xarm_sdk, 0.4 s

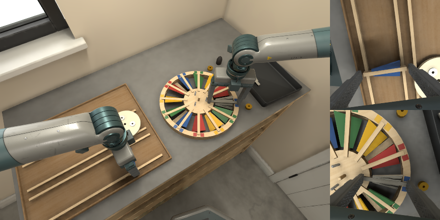R 593 -202 899, 0 0 -100, -37 -93 0, 106. L 478 215 897, 0 0 -100, 97 24 0, 115. Base. Camera 248 128 1549, 50 -12 -86, -28 -96 -3
right.set_servo_cartesian([593.3, -201.7, 899.0, 180.0, 0.2, -21.6])
right.set_gripper_position(705)
left.set_servo_cartesian([478.1, 215.3, 896.9, 179.8, 0.0, 103.8])
left.set_gripper_position(763)
base.move(0.0, 0.0, 0.0)

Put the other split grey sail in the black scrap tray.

right.set_servo_cartesian([593.8, -202.4, 913.7, 179.8, -0.2, -21.5])
right.set_gripper_position(664)
left.set_servo_cartesian([478.3, 215.3, 896.9, 179.7, 0.0, 103.8])
